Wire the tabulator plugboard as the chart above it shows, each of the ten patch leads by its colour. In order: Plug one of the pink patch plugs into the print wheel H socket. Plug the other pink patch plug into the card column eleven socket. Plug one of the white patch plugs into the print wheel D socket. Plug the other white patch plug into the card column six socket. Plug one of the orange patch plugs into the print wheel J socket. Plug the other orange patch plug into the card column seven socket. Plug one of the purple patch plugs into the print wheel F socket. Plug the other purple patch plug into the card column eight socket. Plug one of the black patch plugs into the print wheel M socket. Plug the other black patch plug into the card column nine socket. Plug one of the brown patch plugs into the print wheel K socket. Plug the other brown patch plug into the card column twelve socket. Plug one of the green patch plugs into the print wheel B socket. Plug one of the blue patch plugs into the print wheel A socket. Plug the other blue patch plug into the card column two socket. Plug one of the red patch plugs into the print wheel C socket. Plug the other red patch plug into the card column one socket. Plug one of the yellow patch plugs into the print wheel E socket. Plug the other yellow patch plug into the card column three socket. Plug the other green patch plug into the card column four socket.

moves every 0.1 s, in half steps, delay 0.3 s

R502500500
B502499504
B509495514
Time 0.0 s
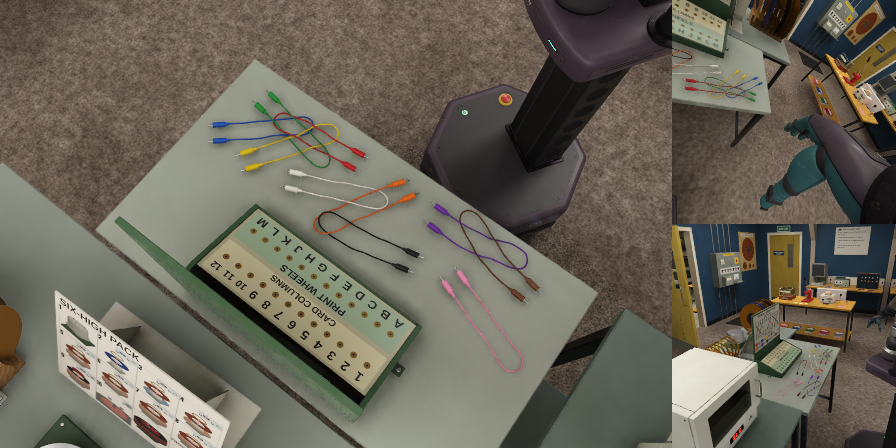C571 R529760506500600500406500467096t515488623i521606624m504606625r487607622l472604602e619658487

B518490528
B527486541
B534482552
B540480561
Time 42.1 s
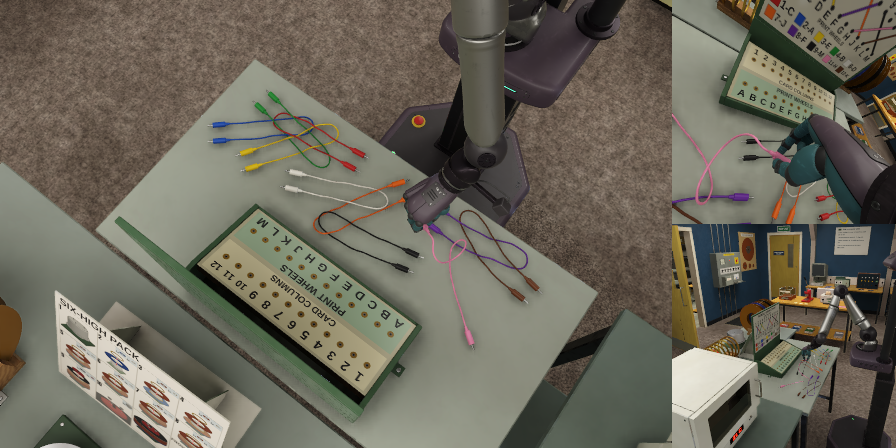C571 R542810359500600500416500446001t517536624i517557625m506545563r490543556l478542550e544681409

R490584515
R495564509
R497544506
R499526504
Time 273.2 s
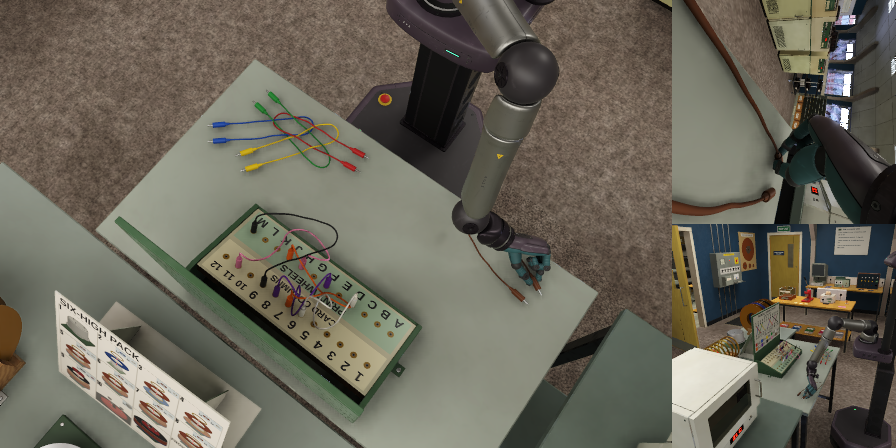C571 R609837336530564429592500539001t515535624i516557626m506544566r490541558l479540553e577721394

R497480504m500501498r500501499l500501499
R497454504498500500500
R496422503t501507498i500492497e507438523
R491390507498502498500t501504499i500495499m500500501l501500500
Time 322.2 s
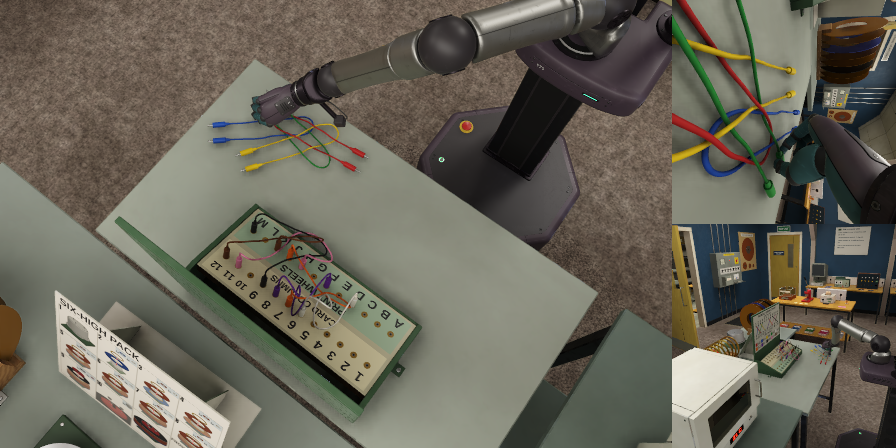C571 R453837441449571549431500428000t515537624i516559625m506544570r490540562l479540556e548730413

Rt502514495i503486495m500500497r500501497l500500498
Rt502515495m500500497l500501498
R502492500500502500500m500500497
R504482499502506500500i502485495m500500497r499501499l500501499
R504458499502506502500
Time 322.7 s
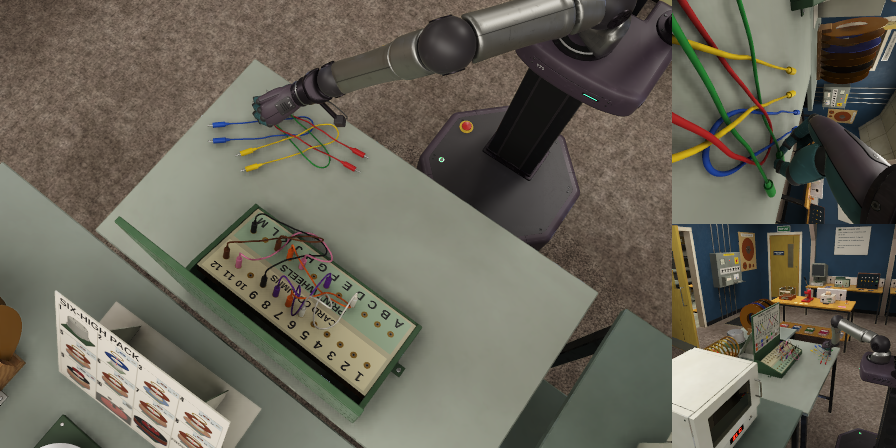C571 R453837441449571549431500428000t515537624i516559625m506545566r490541558l479540553e548730413

R506424497t501509497i500490496r499501499l500501499
R513392494t501505499i500493498r500501499
R521364491m500500501
R530346486496500501500t501506498i501494498r500501500l500500501
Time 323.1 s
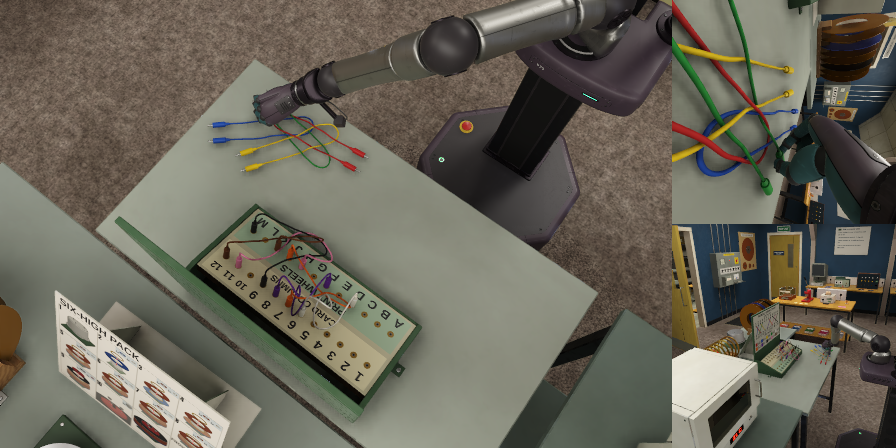C571 R454834441450570551429500430000t515537624i517559626m506545563r490542557l478541552e549726411

R539338481491500505500t501509497i501492497
R545334480485498508500t501511497i501491497
R549334482478496513500t502512496i502489496m500500499l501500499
R546332486470494514500t502513496i502487496
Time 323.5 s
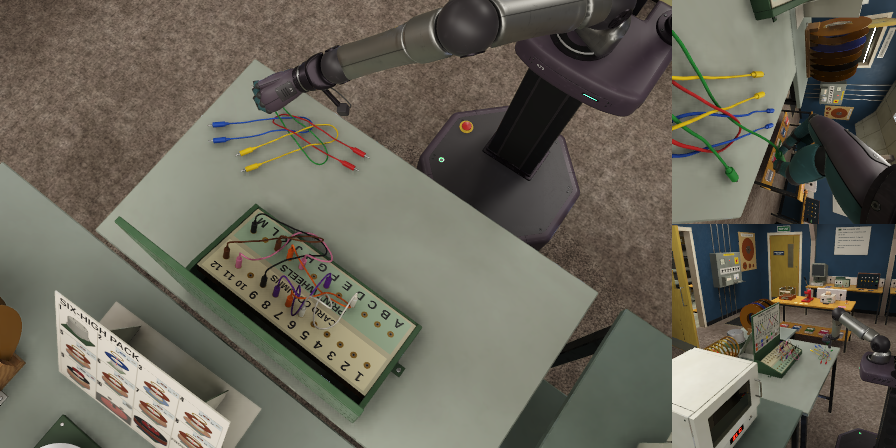C571 R457812439449570550429498430001t515536624i516559625m506545563r490542556l478542551e557705413

R540332491464492515500t502514495i503486495
R533332498456490514500t501515495i502485495e580392608
R524330505450488513500r500501499e578408613
R519330511444486511500e574426611
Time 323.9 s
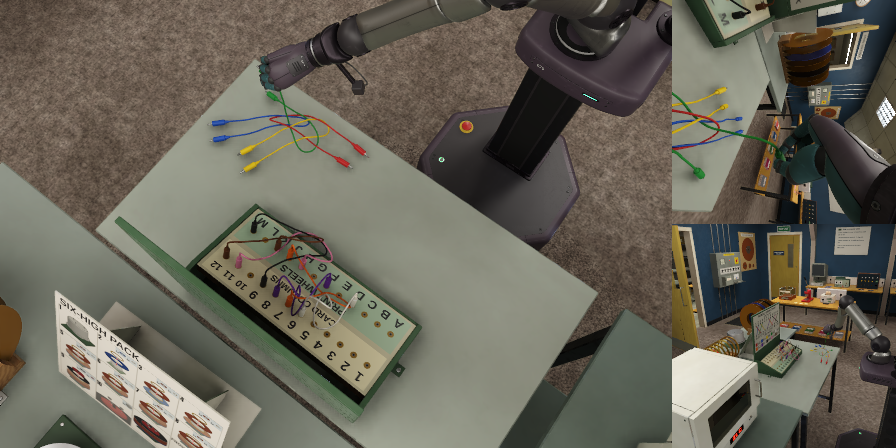C571 R464785435443572540431484430000t515537624i516559625m506545563r490543556l478542551e570683423

R514330514440486508500
R510334515437486504500
R508334515436486497500
R506338515435486491500
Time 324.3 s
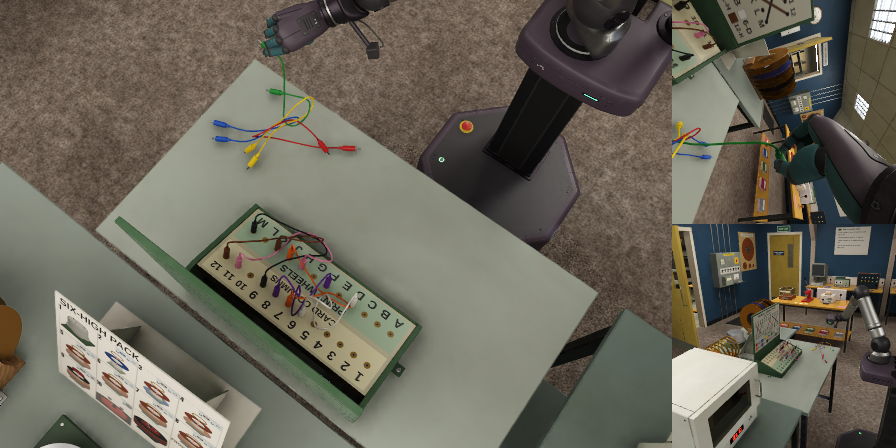C571 R467758435436575515437460433000t515537624i516559625m506545563r490543556l478542551e583669440

R504338513433486485500
R502340512434488479500
R500340512435490473500t504515495
R499340510438492467500
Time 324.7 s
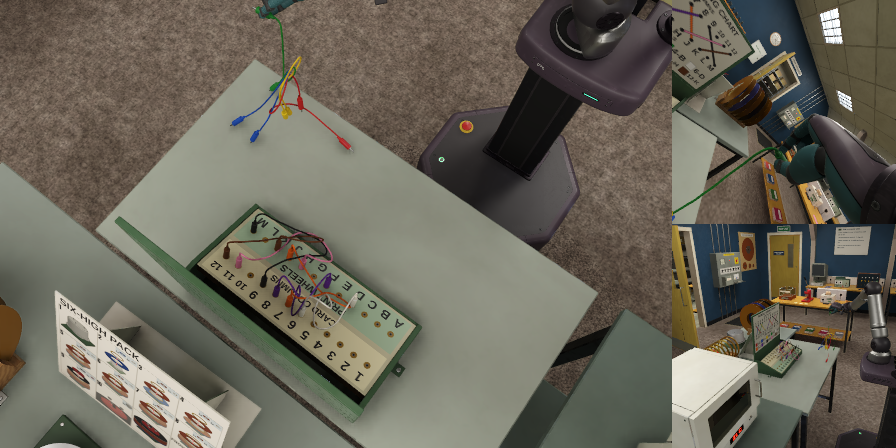C571 R468731436437575483441439447000t514536624i516559625m506545562r490543556l478542551e591664449

R499340508440494464500
R500344500443498460500
R504348488444502454500
R514376459446506450500
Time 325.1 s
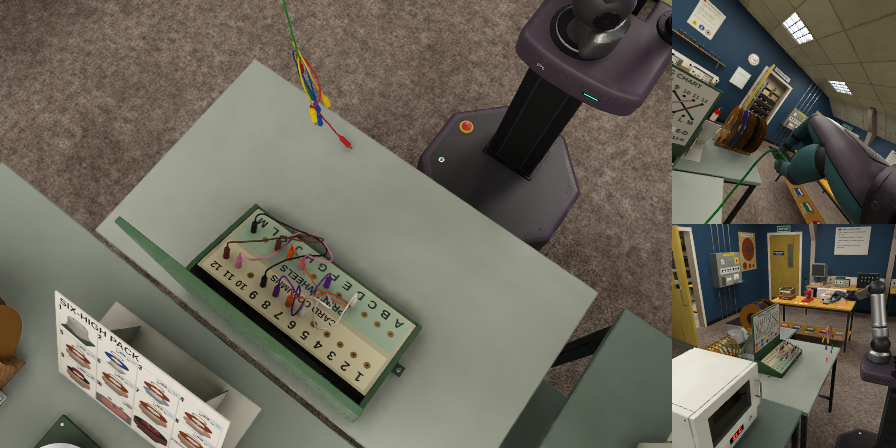C571 R468705436450572452434432467000t514536624i516559625m506545562r490543556l478542551e593664452

R527418421446510448500
R537476392452514449500
R543528377458516452500
R543572377465516457500
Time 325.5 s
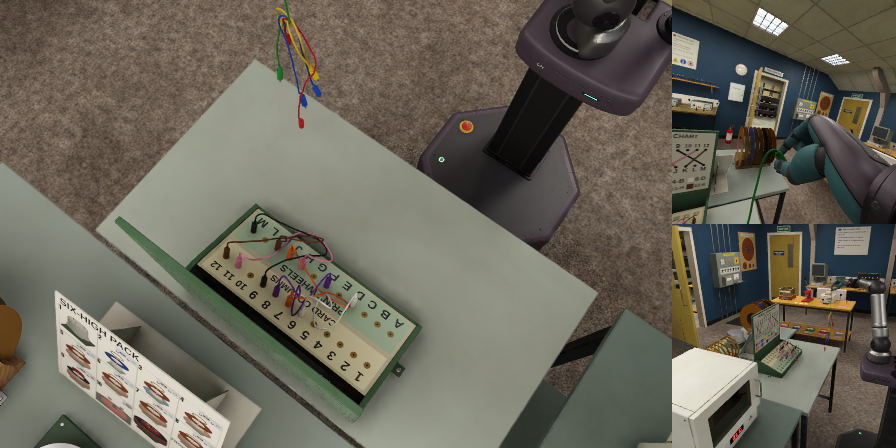C571 R469682432467565431418444487000t514536624i516559625m506545562r490543556l478542551e594663450

R542598381471514464500
R541616390478512471500
R538630400483510476500
R533642418488508482500t505515495i502486495
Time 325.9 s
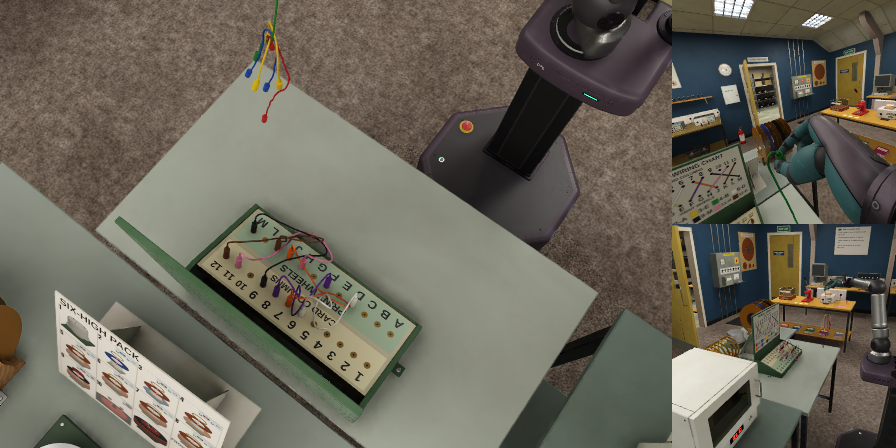C571 R476686412476554420406467506000t514536624i516559625m506545562r490543556l478542551e602661446

R529654437492506487500
R525660453
R526660455t503513495i502489496
R534652446t502508497i501493498m500501500
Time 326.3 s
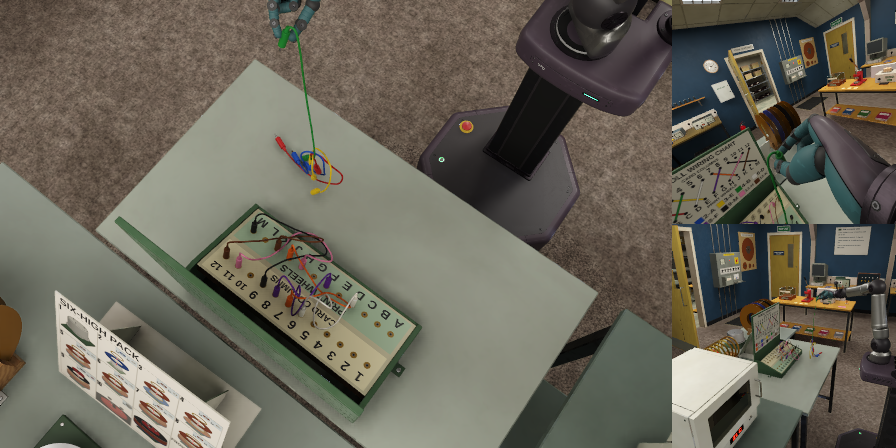C571 R481707396478549416403480514000t515536624i516559625m506545562r490543556l478542551e601661443

R546640429t502507498i501495498
R558626411t501506498i501494498m500500501r500499501l500500501
R566614398
R569606390m500499502
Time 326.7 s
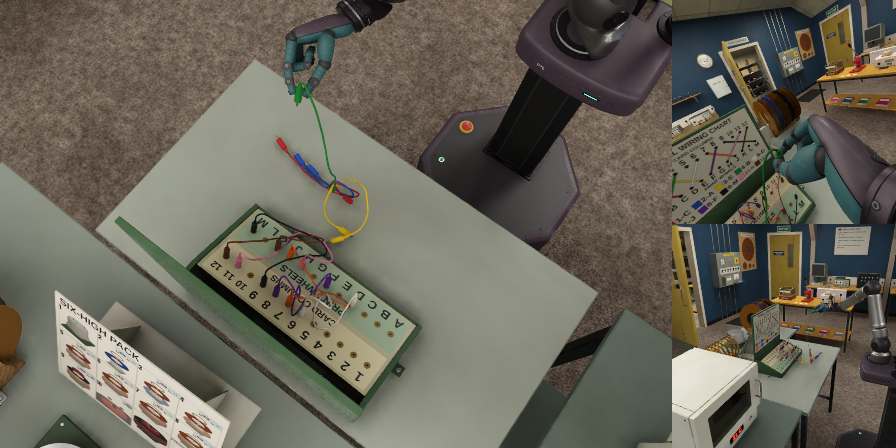C571 R486733387479548415403483515001t516536624i516559625m506545562r490543556l478542551e593664439

R572602389
R572602389
R572600387
R572600387
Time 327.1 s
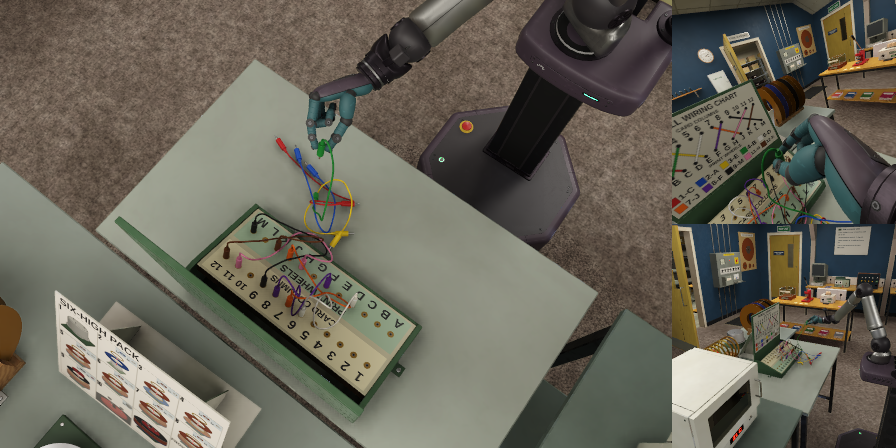C571 R496752370479548415403483515001t516536624i516560625m506544564r490542557l478542551e588669427

R572600385
R572600387
R572600387
R570602388e510584392
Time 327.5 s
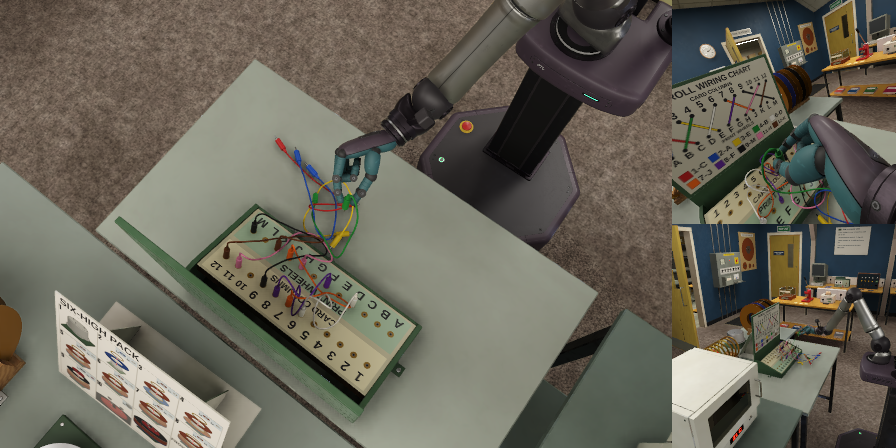C571 R507769350479549415403483515001t516536624i516560625m506544564r490542557l478542551e585678411

R566606388e514592395
R555612394t500506498l501499501e511602403
R539618408e504612414
R520616428
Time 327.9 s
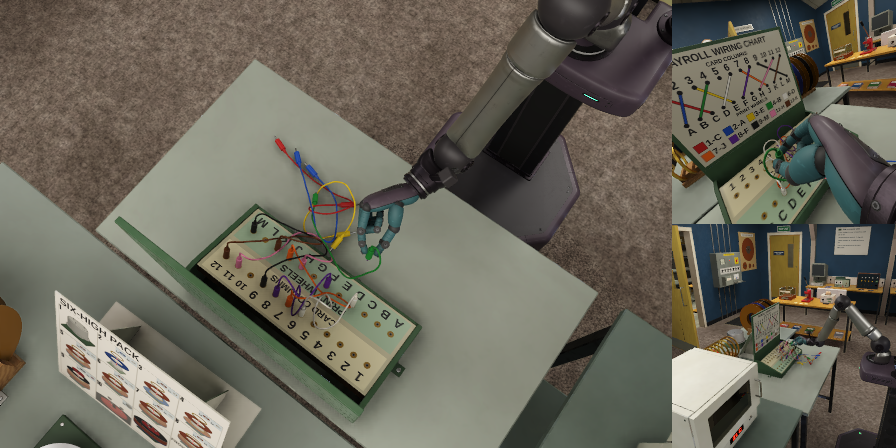C571 R518786331478549415403483515001t516536624i516560625m506544564r490542557l478542551e586691393

R505606448t500507498i501492498
R497584465t500509497i501491497m500501499l500501499
R492558481t500510497i501489497
R495534491t500506498i501493498r500501499
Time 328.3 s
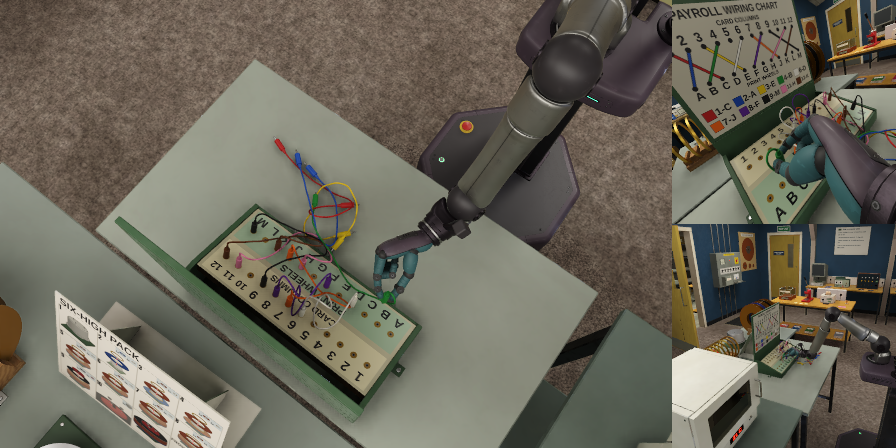C571 R524805316478549415403483515001t516536624i516560625m506544564r490542557l479541552e586709381

R496516497
Rm500500501
Rr500499501l500499501
hold
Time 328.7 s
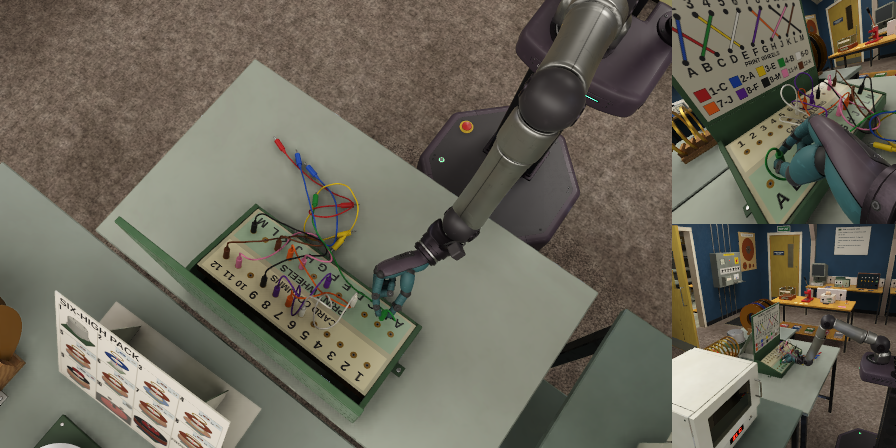C571 R524815312478549415403483515001t515536624i516559625m506545563r490543557l478542551e584716378

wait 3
R497498504
hold
hold
R499498504
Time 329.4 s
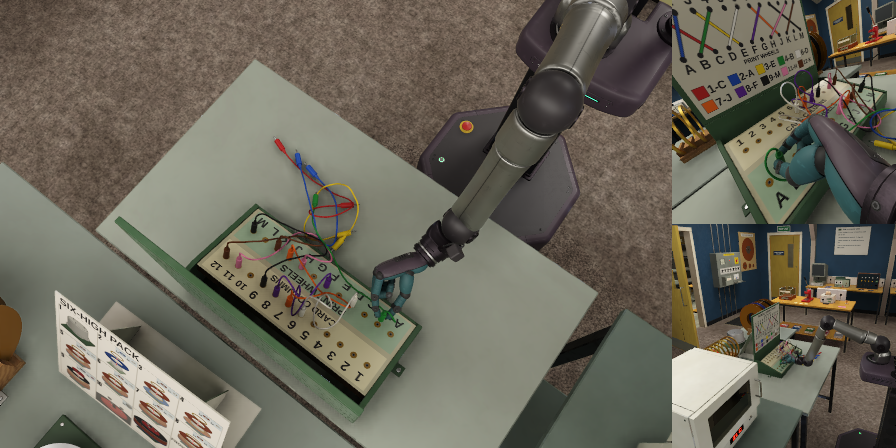C571 R523815312478549415403483515001t515536624i516559625m506545564r490542557l478541552e584717378

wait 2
R500500500t501508498
R499502496i501492497r500501499l501501499
R499504496m500500499
R498506498
R498508500
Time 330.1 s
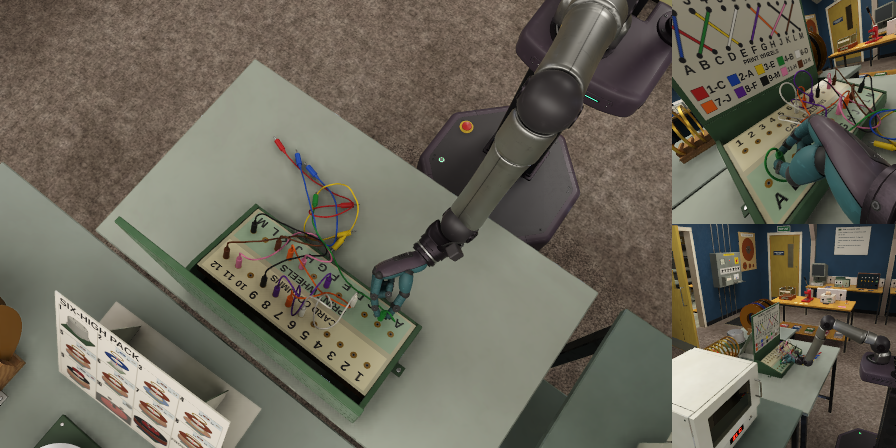C571 R523815312478549415403483515001t515536624i516559625m506545564r490542557l478541552e584717378

R498510500
R496510499
R498510500
R498508500
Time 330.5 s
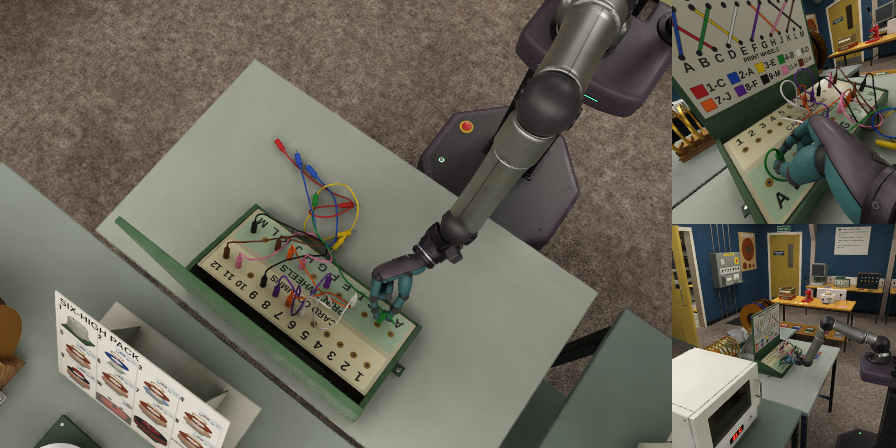C571 R523817311478549415403483515001t515536624i516559625m506545563r490543557l479542551e583719377

R500504502
hold
Rt500510497i501491497r499500499
Rt501512496i502490496
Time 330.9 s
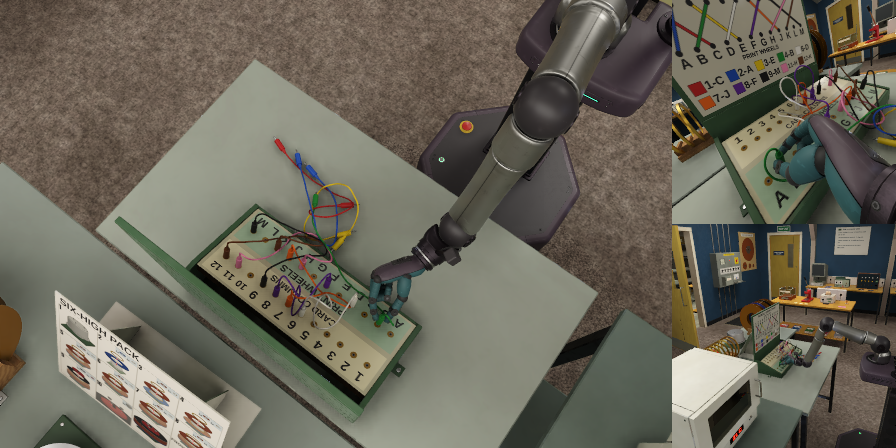C571 R522818311478548415403483515001t515535624i516559625m506545563r490543557l479542551e583720377

Rt501514496i502488496
R500502502t501520493i503483493
R500504502t502522492i504480492
R500508502i504479491
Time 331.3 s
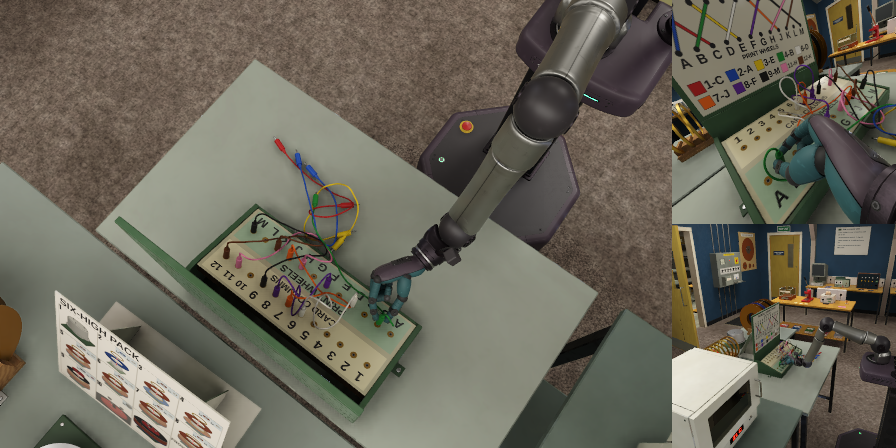C571 R522818311478548415403483515001t516536624i516559625m506545563r490543556l479542551e583720377

R500510502501502504500
R498512500501504508500i496479490
R496516499501504510500
R496514499501502510500t504521491i492480490
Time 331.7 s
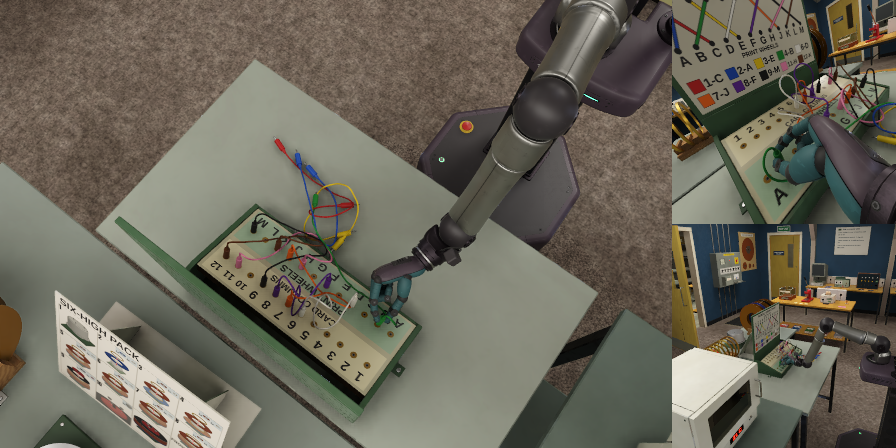C571 R523819311478549415403482515000t517537624i526557625m506545563r490543556l479542551e583721377

R496508499t509520492
Rt512520492i492481491
Rt514520492
Rt513521491i499479490
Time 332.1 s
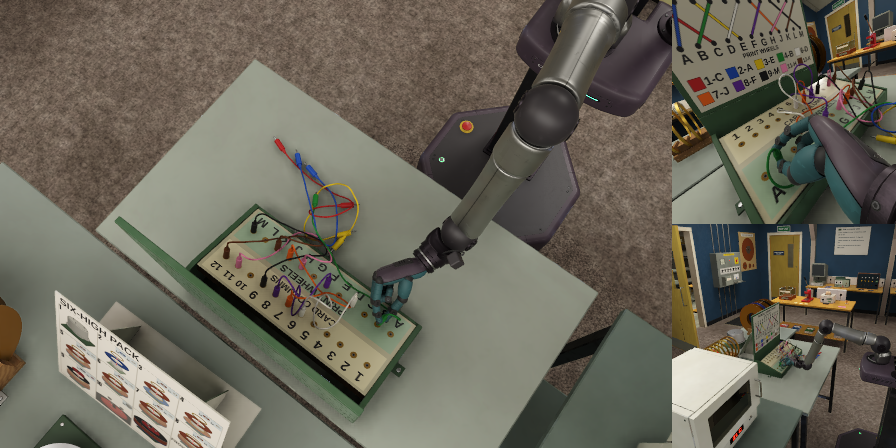C571 R523821311475548416404478516000t509539623i524556624m506545563r490543556l479542551e584724375

Ri502481492
R502500500500500500500t506523490i503483493
hold
hold
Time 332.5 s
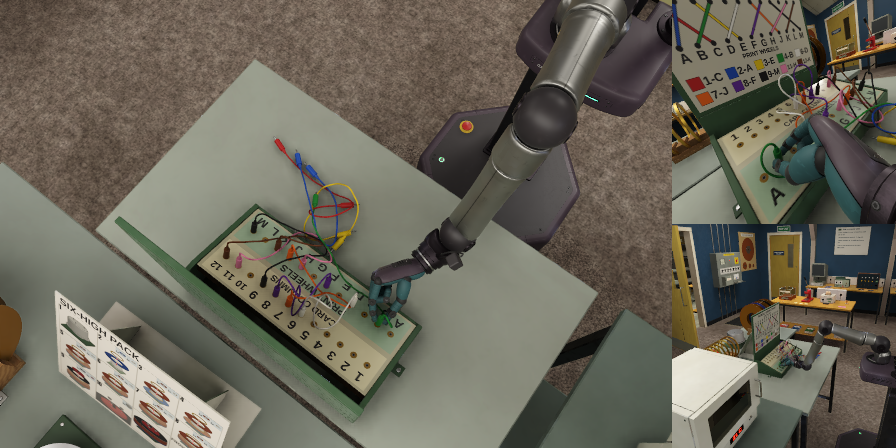C571 R522822311474548416404477517000t518536624i516557625m506545563r490543556l479542551e584725375

R504504499500500502500
R504508497499502506500t503522491i503481493
R506512497501502506500
R504512497501502506500
R504510497t501520492i504480492
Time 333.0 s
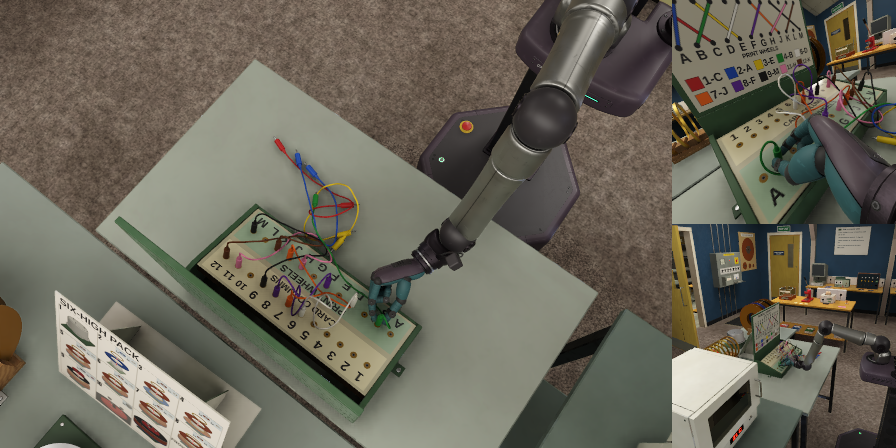C571 R522822311473548416404476517000t519537624i516558625m506545563r490543556l479542551e584726375

hold
hold
Rt499519492i502478490
hold
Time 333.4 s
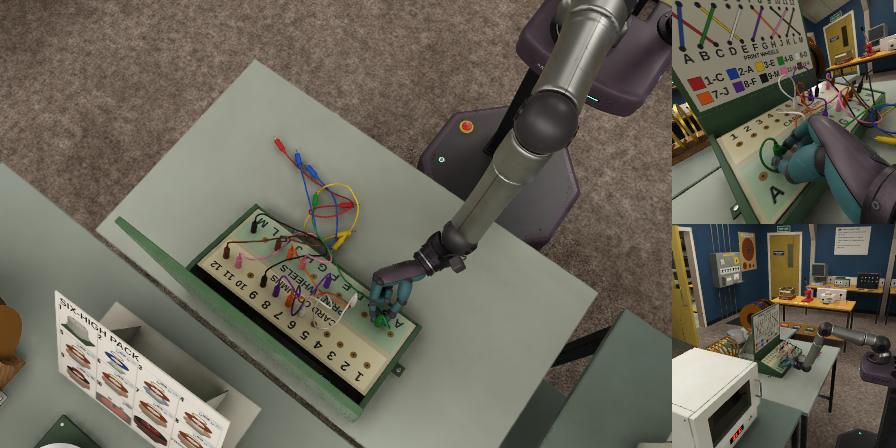C571 R522823311470547417406473518000t521539624i517560626m506545563r490543556l479542551e585728374

hold
R501502496t498519492i497476489
R501502496
R501506496500500502500
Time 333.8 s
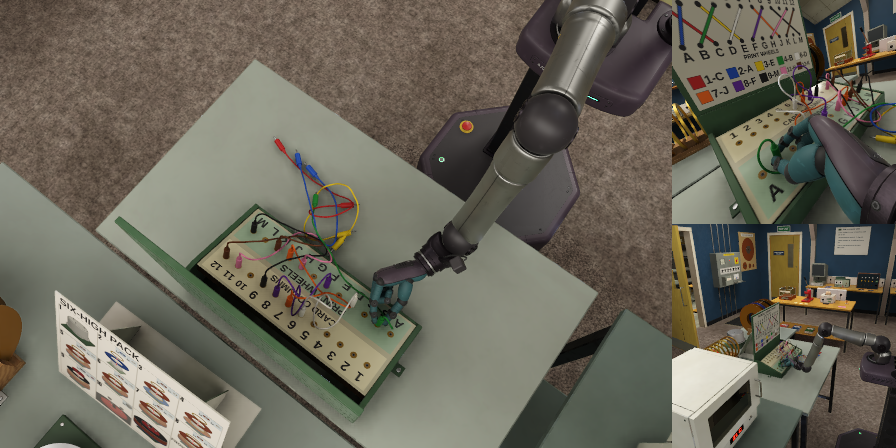C571 R522823311470547417406473518000t521538624i524560626m506545563r490543556l479542551e585728374

R500514500501500504500i501478490
hold
R502514500502500502500
hold
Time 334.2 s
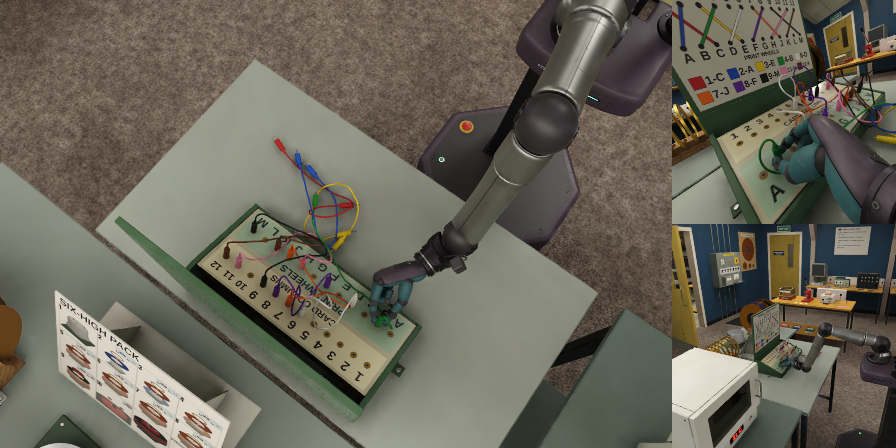C571 R522823311470546417406472519000t520539624i517560625m506545563r490543556l479542551e585729373

Rt497518493i503478491
hold
hold
R502516498502500500500
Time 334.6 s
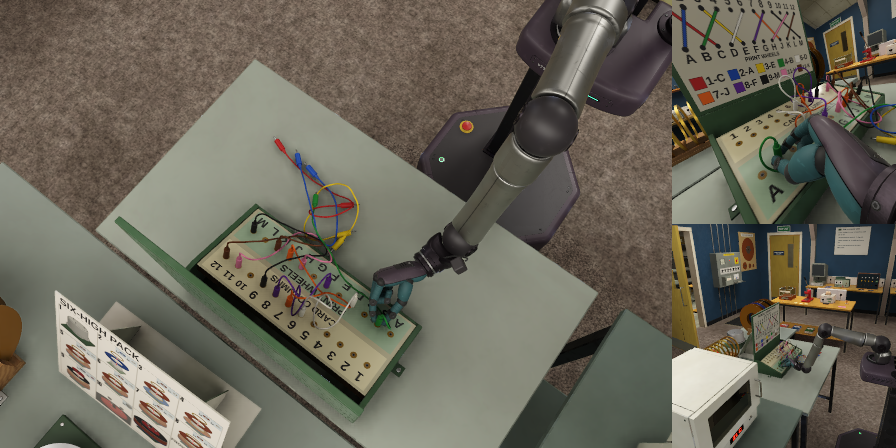C571 R522823311469545417407470519000t521539623i516559625m506545563r490543556l479542551e586730373

R502518498502500502500t495518493
hold
R502518498
R502512498502500500500
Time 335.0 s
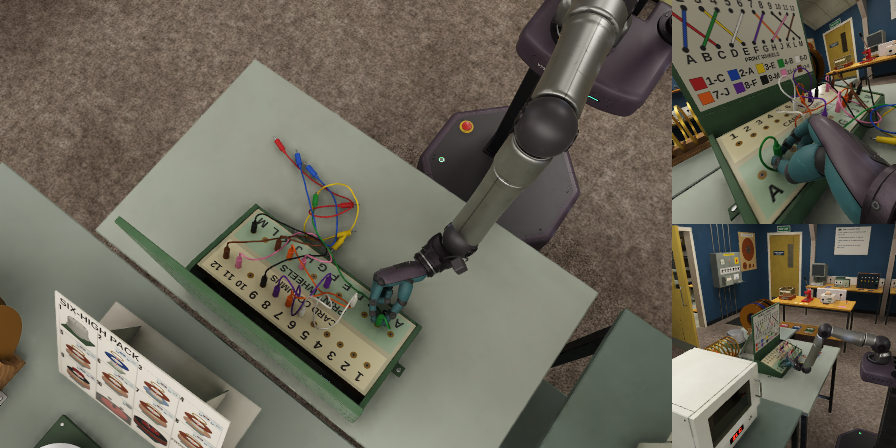C571 R522824311468545417407469519000t521539623i516560625m506545563r490543556l479542551e586730373

Rt494517493
hold
hold
R500498502502498488500
R496488503501494480500
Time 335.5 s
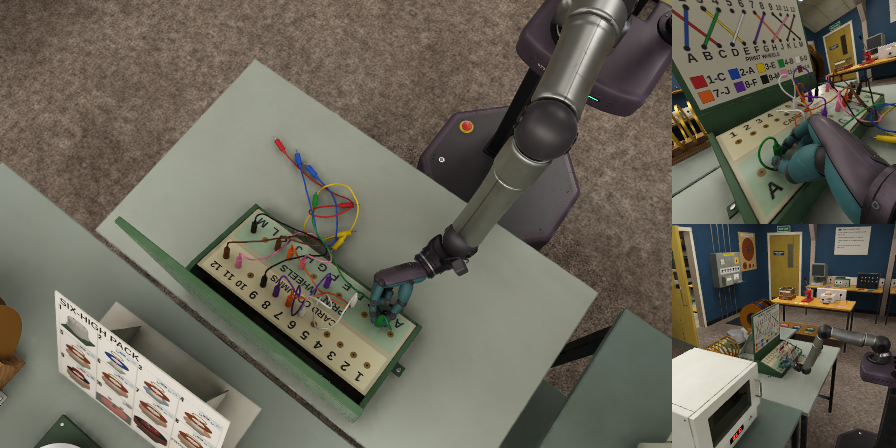C571 R522824311467545417407468519000t520539624i516560625m506545563r490543556l479542551e586732373

R496486503500494482500t493517493i504477490
R497490504500496488500t495513495i503482493
Rt500505498i501494498
Rt503500500i500502500
Rt503498500i500504500
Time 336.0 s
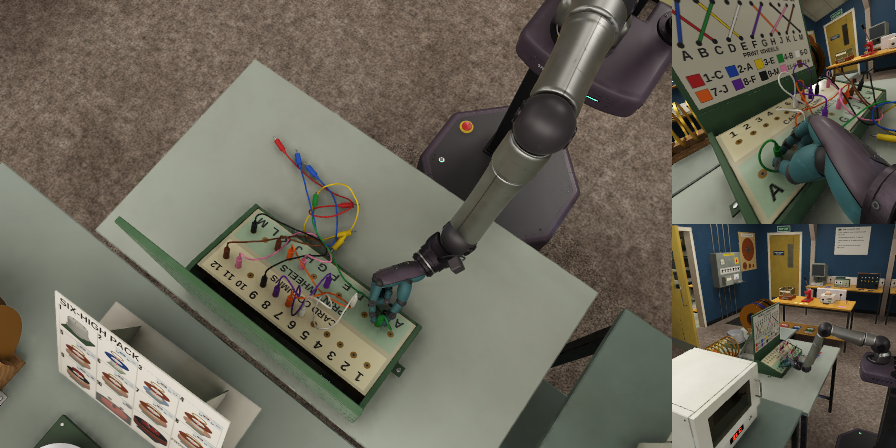C571 R522824310473548416405476517000t517538624i516559625m506545563r490543556l479542551e584727375

Rt502497500i500505500
R500496502
Ri500501500
Rt499497500m500500502r500499502l500499501
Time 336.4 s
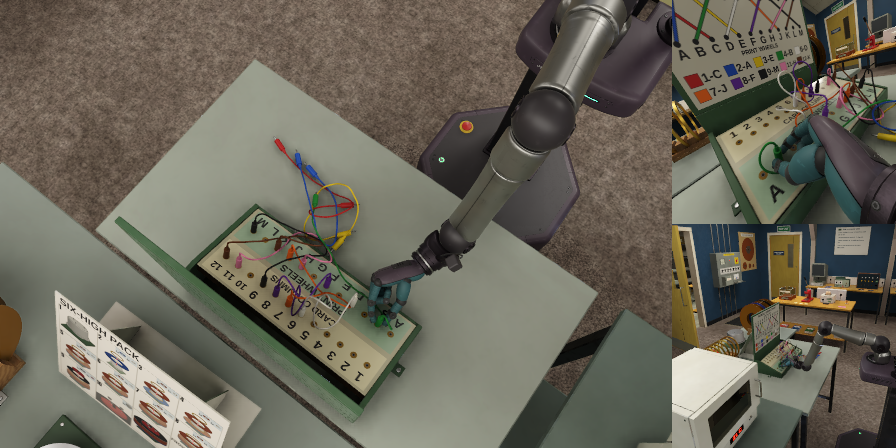C571 R522823311474548416404477517003t518535624i516562625m506545563r490543556l479542551e584726375

Rt498496500m500500506r500499504l500499503
Rt497496500i499500500l500499503
Rt497498500m500500503r500499506l501498506
Rt498499500m500498504
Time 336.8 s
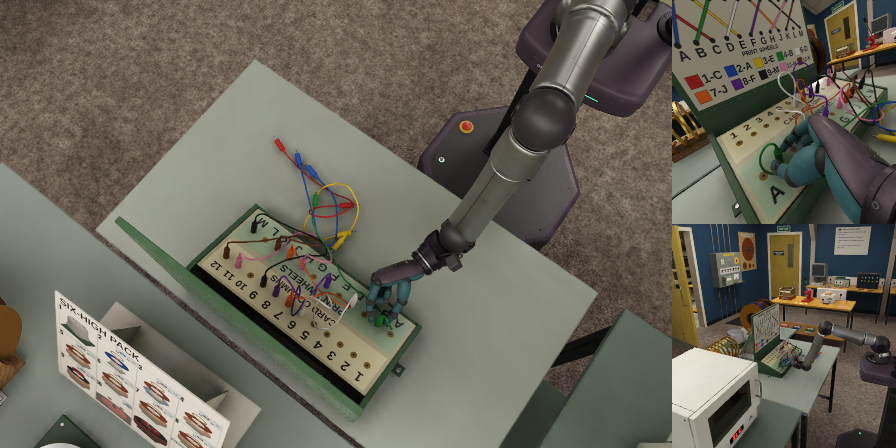C571 R522823311474548416404477517008t518531624i516564625m506545565r490542558l478541552e584726375

Rm500498504r500499504l500500503
Rm500499504r500499503l500500502
Rr500500502
R501494506t499502500i500499500m500501502r500500501
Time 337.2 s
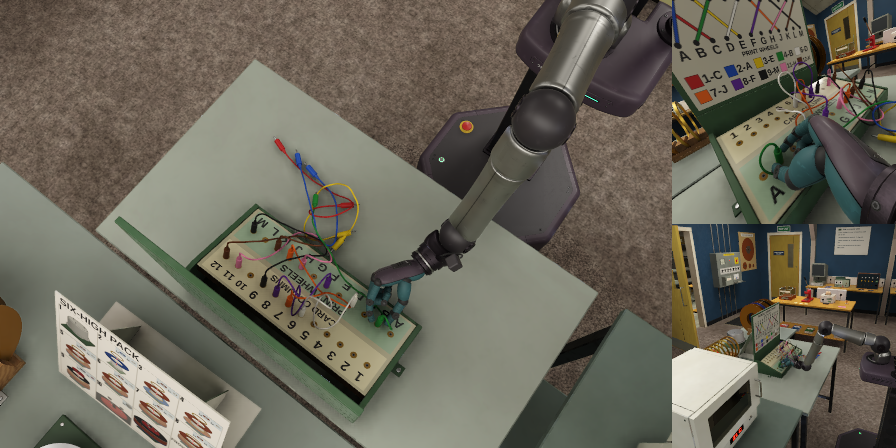C571 R522823311474548416404477517009t516529624i515565625m507543571r490541564l479539558e584726375

R505484511t500509498i501492498m500501500r500500499l501500499
R509464525t500503500i500498500m500501501r501500500l501500500
R513440540t501510497i501491497m500500499r500500498l500500499e513440512
R512418562500506500500t500499500i500500501m500500501r500500501l500500501
R507400584500518500500t500508498i501492498m500500498r500500499l500500499
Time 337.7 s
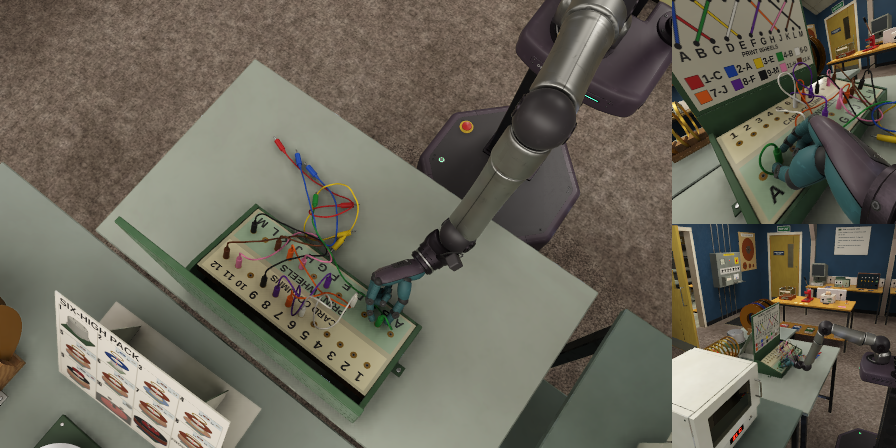C571 R522822311474548416404477517003t515534623i516561624m507543573r490540565l479539559e584723376

R498398605500534500500t499494502i499504502m499500501r500500501l500500501
R486406617502550500500i499504501r500500501
R476422622512560502500m500500502
R466438619530562504500
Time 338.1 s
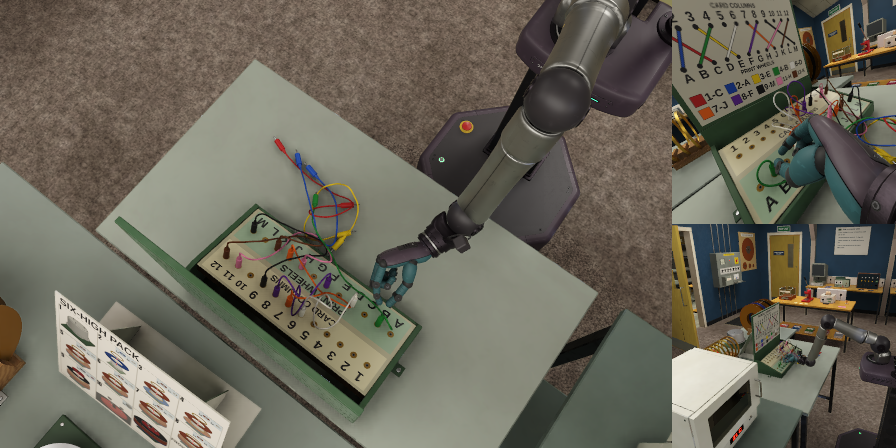C571 R524808322469548418405477522000t515539622i516556624m507544572r490540565l479539559e588708380

R456452613550556503500
R451466606565546497500
R446478602576536490500
R443488595581528481500
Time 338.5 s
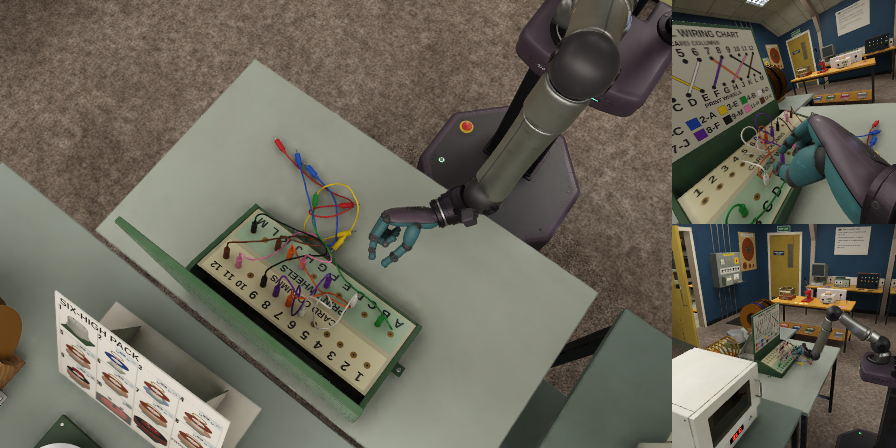C571 R519796341445554436417472548005t515532624i515561625m506544574r490540566l478539559e594695384

R439494591582520475500
R438502588581512469500
R436510588582504463500
R434518588580498458500
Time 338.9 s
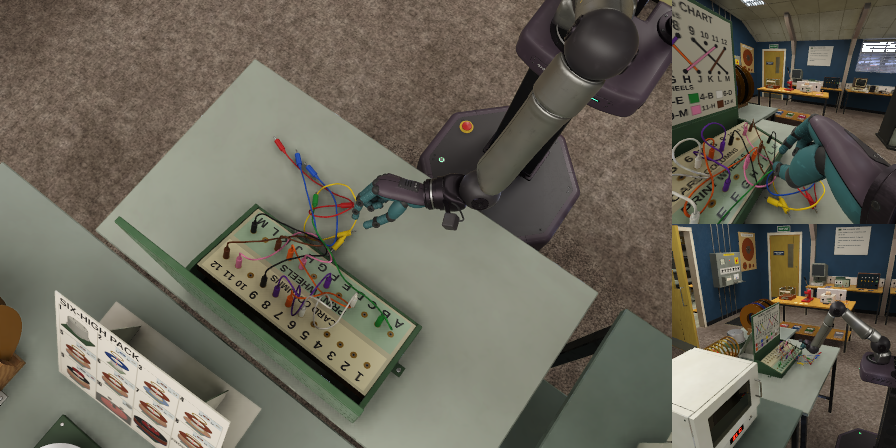C571 R510793359440576476425455548005t515532624i515561625m506544574r490540566l478539560e594690388

R432528588577492456500
R430536585573486453500
R430544587569480451500
R430554587565472450500
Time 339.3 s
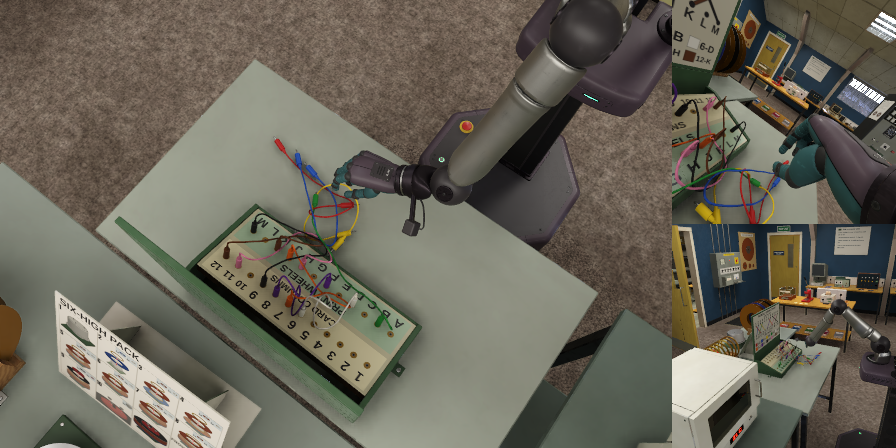C571 R500796375457589516416454530005t515532624i515561625m506544574r490540566l478539560e586691393

R432564588559466451500
R434578586555462455500
R438592583546462462500
R444606573537468469500
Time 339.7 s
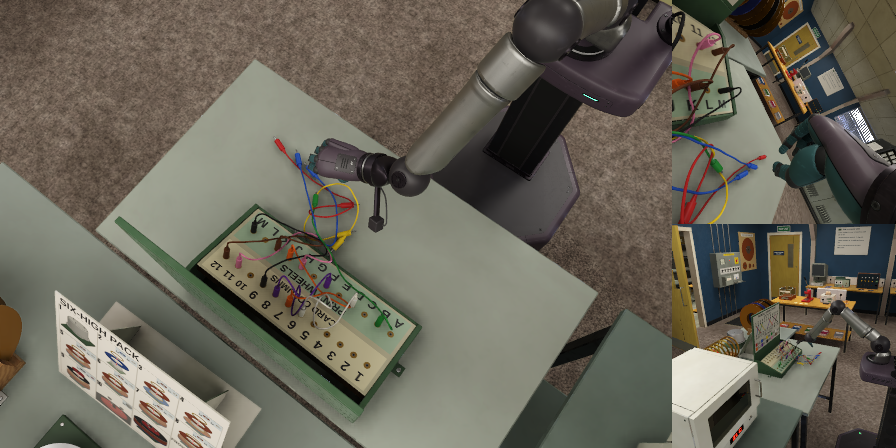C571 R489803390478586547404473505005t515532624i515561625m506544574r490540566l478539560e573697398

R456610559525476479500
R470604542
R484584526
R494558513
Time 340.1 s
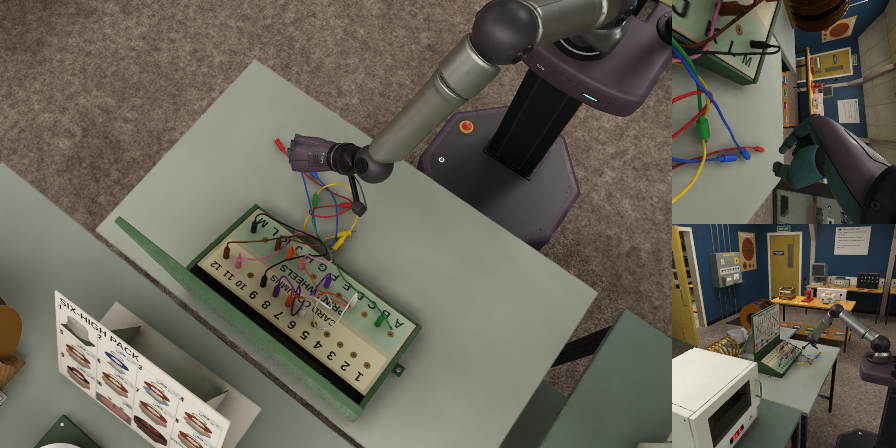C571 R479818403485576564402496482005t515532624i515561625m506544574r490540566l478539560e561710402

R499534506
R500516502
R502506502500500500500
hold
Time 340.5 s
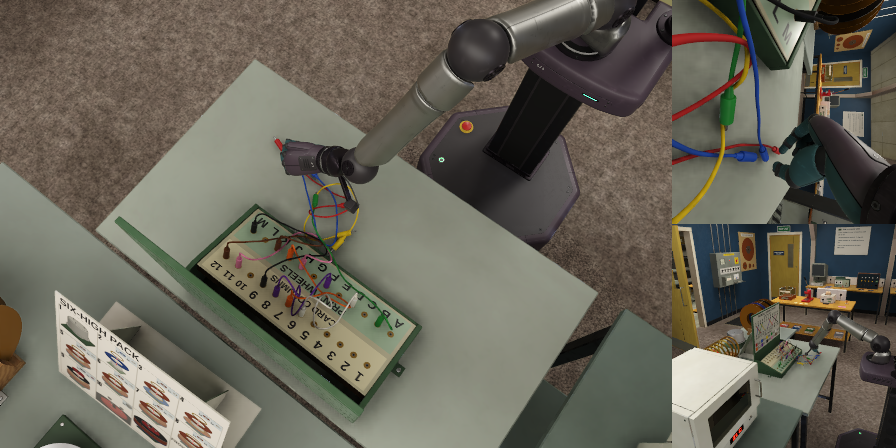C571 R476832408485573566403500477005t515532624i515561625m506544574r490540566l478539560e557719402

hold
hold
hold
hold
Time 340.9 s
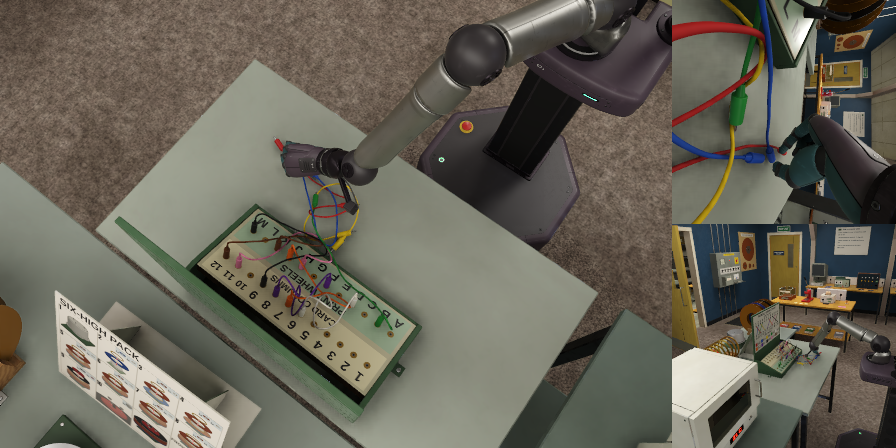C571 R476833408485573566403500477005t515532624i515561625m506544574r490540566l478539560e557720402

R502498500
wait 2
R504510501498500500500
R504520501e501516492
R504524501
R504520501498500500500
R504512501
hold
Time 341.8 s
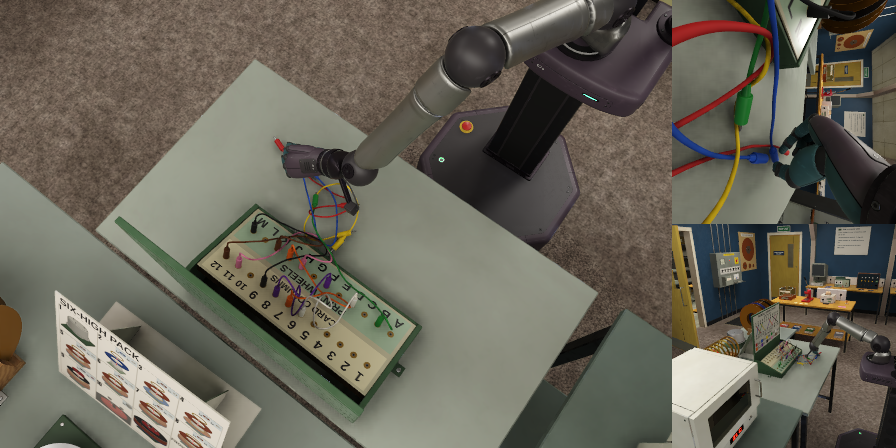C571 R476836408485574566403500477005t515532624i515561625m506544574r490540566l478539560e557722401

hold
Rt500505500i500496500
hold
Rt500505500i500495500
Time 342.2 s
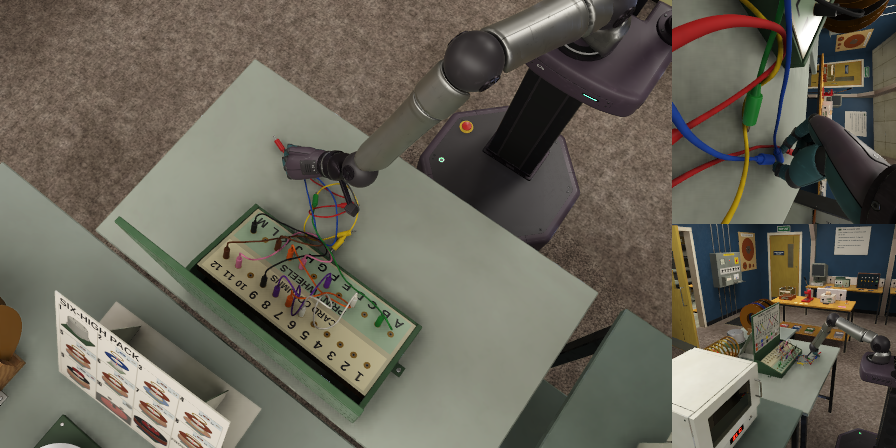C571 R476837408485574565403500477005t515532624i515561625m506544574r490540566l478539560e557723400

Rt500501499i500497499
Rt501508498i502491497m500500499r500500499l501500499
R502502502t502514496i503485495m500500497r500500497l501500497
Rt502517495i503482494
